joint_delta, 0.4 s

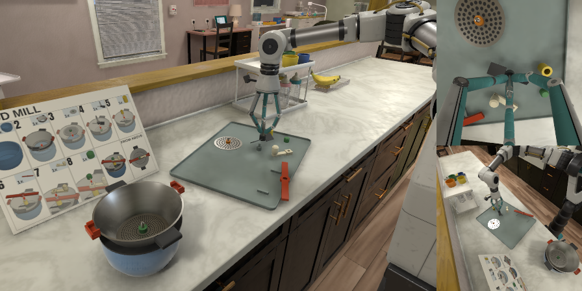R joints 110 54 -120 85 -78 77 -43, 567 -315 69, 0 0 -100, -34 -94 0, 7, tips 0 -9 199, 9 5 199, -9 5 199. Torso joints 403. Base. Camera 24 437 504, 63 -61 -48, -69 -72 2

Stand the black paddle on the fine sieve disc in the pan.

R505499503500504508500493t500509497i488494495m511493495 B500500500
